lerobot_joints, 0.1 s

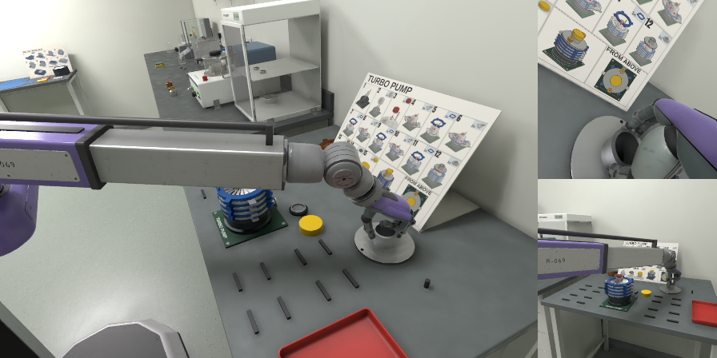R joints 36 83 309 8 -47 -13, 790 -495 37, -1 0 -100, 90 -44 -1, 40, tips 15 21 122, 25 76 123, 5 76 122, -8 28 68, -16 30 59. Torso joints 689. Base. Camera 350 -787 516, 41 73 -54, 83 -54 -11
{"j1.pos": 36.0, "j2.pos": 82.7, "j3.pos": 309.4, "j4.pos": 8.1, "j5.pos": -46.8, "j6.pos": -13.5, "grip.pos": 43, "thumb_x.pos": 15.4, "thumb_y.pos": 20.8, "thumb_z.pos": 121.6, "index_x.pos": 24.9, "index_y.pos": 75.8, "index_z.pos": 122.7, "middle_x.pos": 4.9, "middle_y.pos": 75.8, "middle_z.pos": 122.1, "ring_x.pos": -7.9, "ring_y.pos": 28.4, "ring_z.pos": 67.8, "little_x.pos": -16.5, "little_y.pos": 29.9, "little_z.pos": 59.1, "t1.pos": 688.7, "forward.pos": 0.0, "left.pos": 0.0, "turn_left.pos": 0.0}

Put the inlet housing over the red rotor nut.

{"j1.pos": 36.0, "j2.pos": 84.0, "j3.pos": 307.3, "j4.pos": 8.0, "j5.pos": -47.7, "j6.pos": -13.3, "grip.pos": 27, "thumb_x.pos": 20.5, "thumb_y.pos": 61.3, "thumb_z.pos": 103.1, "index_x.pos": 21.9, "index_y.pos": 53.9, "index_z.pos": 117.9, "middle_x.pos": 5.1, "middle_y.pos": 53.3, "middle_z.pos": 114.1, "ring_x.pos": -7.9, "ring_y.pos": 28.7, "ring_z.pos": 64.6, "little_x.pos": -16.5, "little_y.pos": 31.1, "little_z.pos": 57.6, "t1.pos": 688.8, "forward.pos": 0.0, "left.pos": 0.1, "turn_left.pos": 0.0}
